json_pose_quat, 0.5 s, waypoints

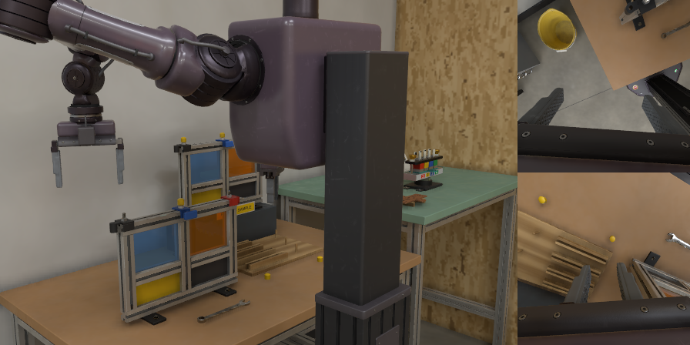R 422 -307 963, 0 1 -100, -50 87 1, 36. L 363 304 1116, 0 0 -100, -50 -87 0, 110. Base. Camera -686 857 1344, 70 -69 -19, -71 -71 -1
{"right": {"position": [0.422, -0.307, 0.963], "rotation": [0.001, 0.257, -0.966, -0.005], "gripper": 0.036}, "left": {"position": [0.363, 0.304, 1.116], "rotation": [0.000, 0.966, -0.260, -0.002], "gripper": 0.110}, "base": [0.000, 0.000, 0.000]}

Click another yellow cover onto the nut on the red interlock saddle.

{"right": {"position": [0.402, -0.466, 0.835], "rotation": [0.002, 0.257, -0.967, -0.003]}, "left": {"rotation": [-0.001, 0.966, -0.260, -0.002]}}
